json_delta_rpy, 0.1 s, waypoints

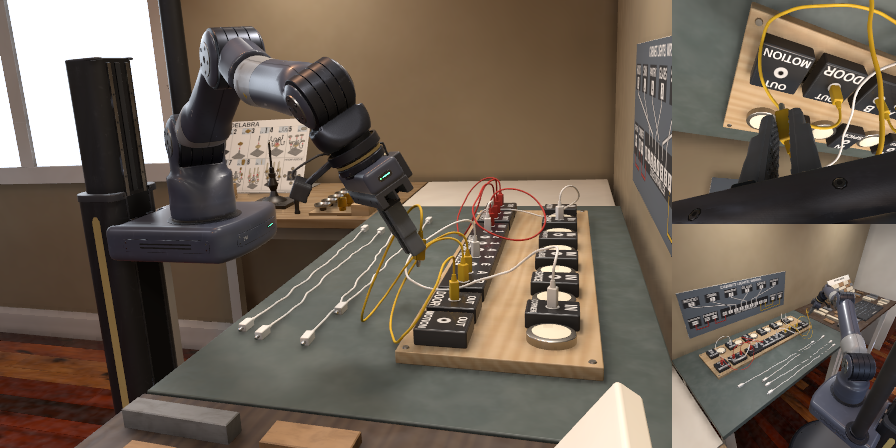R 629 -421 972, 42 20 -89, -58 81 -10, 12. Base. Camera 815 -1194 1187, -34 91 -22, 94 33 -7

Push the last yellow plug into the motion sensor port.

{"arm": {"position": {"x": 10.6, "y": 0.0, "z": -21.0}, "rotation": {"roll": 5.4, "pitch": -2.5, "yaw": -3.8}, "grip": 0.00}, "base": {"forward": 0.5, "left": 0.5, "turn_left": 0.0}}
